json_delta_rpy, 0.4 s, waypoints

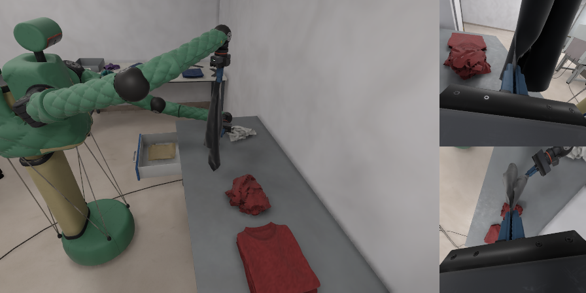R 922 -183 1426, 0 0 -100, 75 66 0, 2. L 969 -110 1033, -40 -91 -8, -92 40 0, 2. Base. Camera 655 -1284 1814, 21 78 -58, 97 -22 5

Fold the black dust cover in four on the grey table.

{"right": {"position": {"x": -0.8, "y": -1.5, "z": 0.1}, "rotation": {"roll": -0.1, "pitch": 0.0, "yaw": 0.0}, "grip": 0.00}, "left": {"position": {"x": -0.3, "y": 3.5, "z": 1.3}, "rotation": {"roll": 0.9, "pitch": 0.0, "yaw": 0.2}, "grip": 0.00}, "base": {"forward": -0.4, "left": 0.1, "turn_left": 0.0}}
